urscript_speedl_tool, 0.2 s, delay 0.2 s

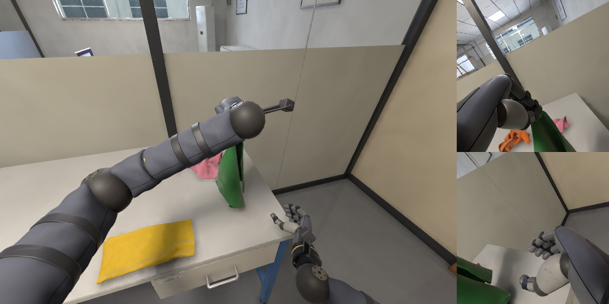R 172 506 380, -50 31 81, 85 0 52, 43, tips 15 18 124, 21 76 125, 4 76 125, -13 77 121, -28 79 109. L 26 255 526, 5 82 57, 31 53 -79, 0, tips 15 -41 125, 22 -49 125, 4 -49 126, -12 -47 121, -28 -49 109. Base. Head 0 35. Camera 1443, 0 57 82, 100 0 0

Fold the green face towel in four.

speedl(in_tool([0.000, 0.000, 0.000, 0.00, 0.00, 0.00]), a=5) # right
rq_move(140) # right
set_thumb([0.000, 0.000, 0.000]) # right
set_index([0.000, 0.000, 0.000]) # right
set_middle([0.000, 0.000, 0.000]) # right
set_ring([0.000, 0.000, 0.000]) # right
set_little([0.000, 0.000, 0.000]) # right
speedl(in_tool([0.000, 0.000, 0.000, 0.00, 0.00, 0.00]), a=5) # left
rq_move(255) # left
set_thumb([0.000, 0.000, 0.000]) # left
set_index([0.000, 0.000, 0.000]) # left
set_middle([0.000, 0.000, 0.000]) # left
set_ring([0.000, 0.000, 0.000]) # left
set_little([0.000, 0.000, 0.000]) # left
set_base([0.000, 0.000, 0.00])
set_head([0.00, 0.00])
